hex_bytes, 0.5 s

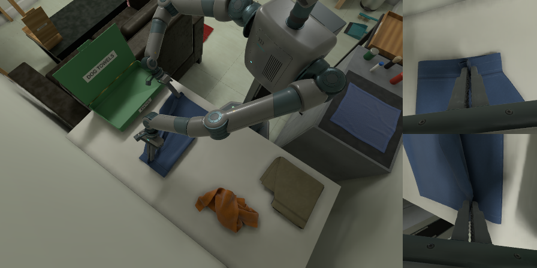R -119 1083 650, 55 78 -29, -55 60 59, 5. L -253 1082 244, -15 85 -51, -83 17 53, 6. Base. Camera 1112, 3 94 34, 100 -3 0

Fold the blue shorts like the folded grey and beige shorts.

80181C7ED80D8087FAFFF8048117FA800800800F70800800800
